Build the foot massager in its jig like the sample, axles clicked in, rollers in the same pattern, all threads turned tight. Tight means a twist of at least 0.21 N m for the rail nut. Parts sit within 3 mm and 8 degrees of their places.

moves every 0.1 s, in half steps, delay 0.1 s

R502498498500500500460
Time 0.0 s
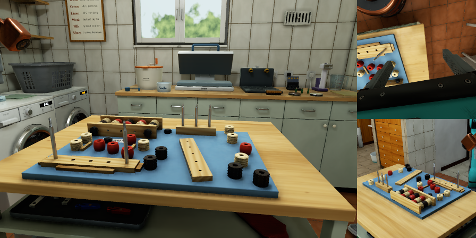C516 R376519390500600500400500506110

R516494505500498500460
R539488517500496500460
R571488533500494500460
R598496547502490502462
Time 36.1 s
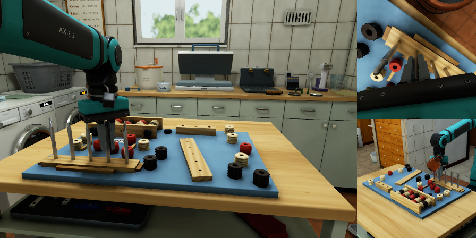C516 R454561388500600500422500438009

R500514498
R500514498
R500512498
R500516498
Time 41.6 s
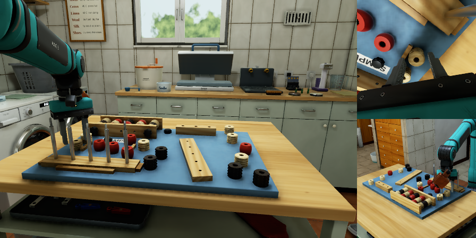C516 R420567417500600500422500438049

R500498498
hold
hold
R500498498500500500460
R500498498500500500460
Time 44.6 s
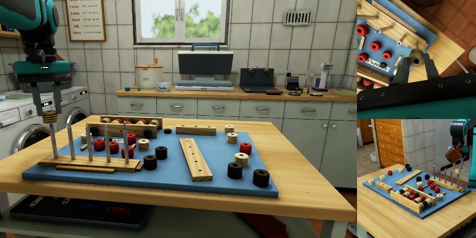C516 R418541392500600500422500438031

R500582498
R502598498
R502594498
R500576498
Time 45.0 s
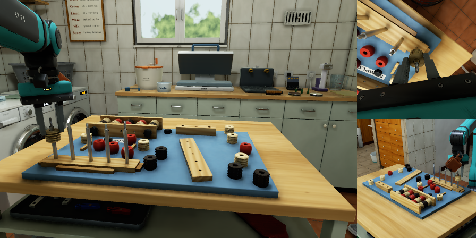C516 R418555392500600500422500438031

R500546498
hold
hold
hold
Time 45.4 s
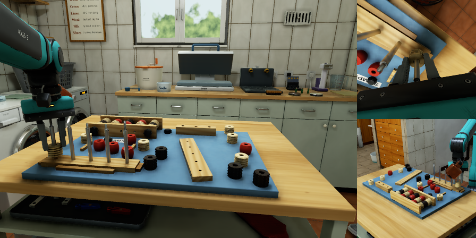C516 R418562392500600500422500438031

hold
R500498498500500500519
hold
hold
hold
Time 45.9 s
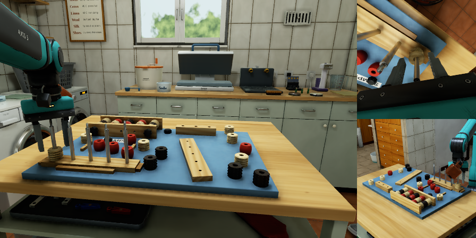C516 R417562392500600500422500438050

R502480498
R502450498
R500412498
R500380498
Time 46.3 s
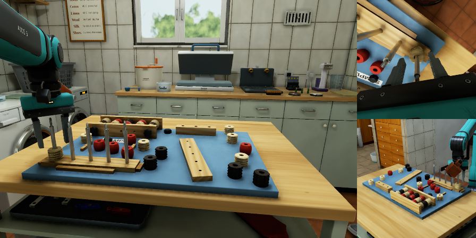C516 R418558392500600500422500438050

R510374508
R529388529
R550436554
R567496576500500500500
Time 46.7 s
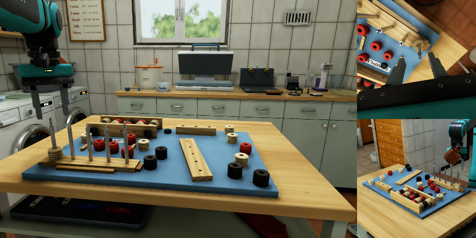C516 R420538394500600500422500438050

R577550585
R579582587
R573594579
R562598564
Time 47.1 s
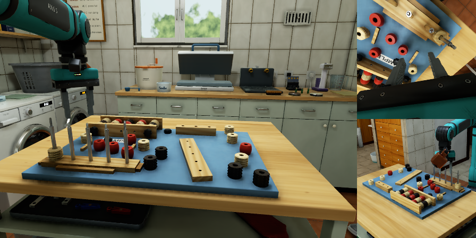C516 R432545408500600500422499438050

R542588546
R523568523
R510544508
hold
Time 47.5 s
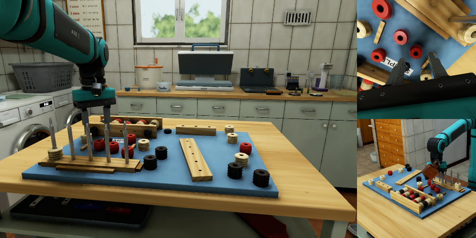C516 R439560416500600500422500438050

hold
hold
hold
R500512498
R500524498
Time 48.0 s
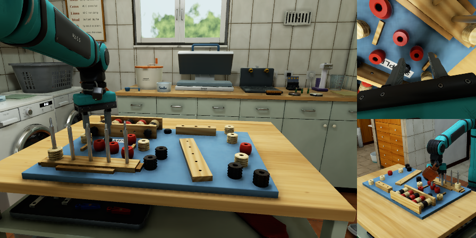C516 R439561416500600500422500438050

R500534498
R500530498
R500520498
hold
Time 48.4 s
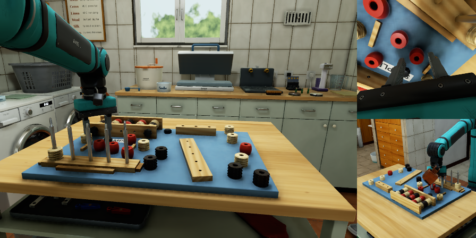C516 R439566416500600500422500438050

hold
hold
R500498498500500500460
R500498498500500500460
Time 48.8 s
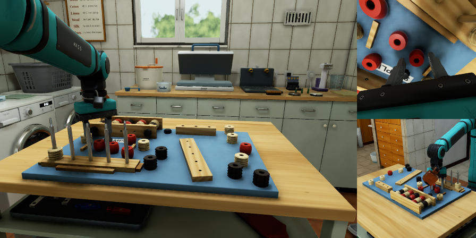C516 R439567416500600500422500438050

R500498498500500500460
R500498498500500500490
R500492498500500500490
R500466498500500500490
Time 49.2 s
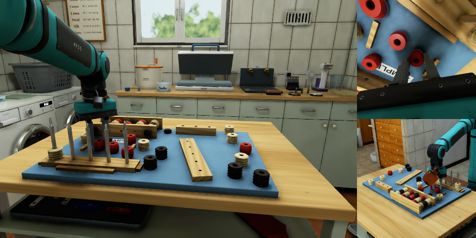C516 R439567416500600500422500438031

R500434498
R498396490
R493374476
R482370447
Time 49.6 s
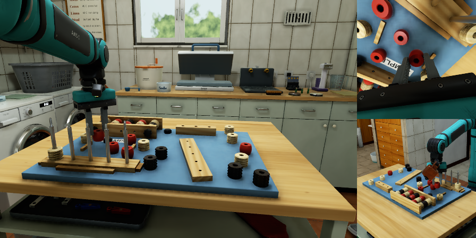C516 R438557415500600500422500438031

R473382419
R464402395
R462426385
R466458399
